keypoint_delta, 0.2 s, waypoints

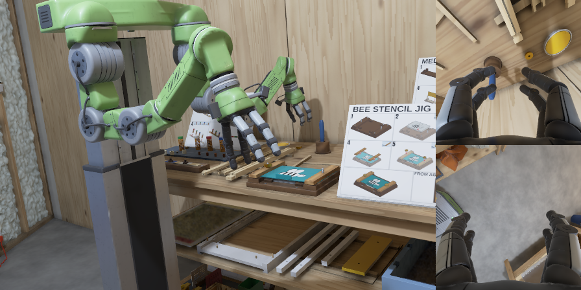R 53 215 875, 26 94 -22, 34 -30 -89, 126, tips 18 -74 147, 18 74 147, -18 74 147, -18 -74 147. L 334 306 1854, 26 94 24, -38 -13 92, 44, tips 18 30 147, 18 -30 147, -18 -30 147, -18 30 147. Base. Camera 461, -2 20 98, 100 10 0

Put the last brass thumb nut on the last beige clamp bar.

R500500500t500500500i500500500m500500500r500500500 L505518539476502498507494528t500501500i500499500m500500500r500500500 B500500500
